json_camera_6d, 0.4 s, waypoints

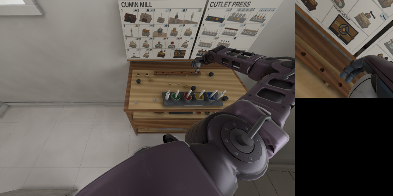R 326 -202 682, -2 54 84, 0 -84 54, 50, tips 13 8 104, 20 71 105, 5 71 105, -9 34 55, -18 32 50. Base. Head -30 57. Camera 612, 0 -54 -84
{"arm": {"position": [0.326, -0.202, 0.682], "rotation": [-1.000, -0.007, -0.014, -0.002, -0.842, 0.540], "gripper": 0.050, "thumb": [0.013, 0.008, 0.104], "index": [0.020, 0.071, 0.105], "middle": [0.005, 0.071, 0.105], "ring": [-0.009, 0.034, 0.055], "little": [-0.018, 0.032, 0.050]}, "base": [0.000, 0.000, 0.000], "head": [-0.520, 0.999]}

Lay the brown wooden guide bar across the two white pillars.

{"arm": {"position": [0.246, -0.231, 0.795], "rotation": [-1.000, 0.000, -0.005, -0.003, -0.842, 0.540], "gripper": 0.050, "thumb": [0.013, 0.008, 0.104], "index": [0.020, 0.072, 0.105], "middle": [0.005, 0.071, 0.105], "ring": [-0.009, 0.034, 0.056], "little": [-0.018, 0.032, 0.049]}, "base": [0.000, 0.000, 0.000], "head": [-0.521, 0.999]}
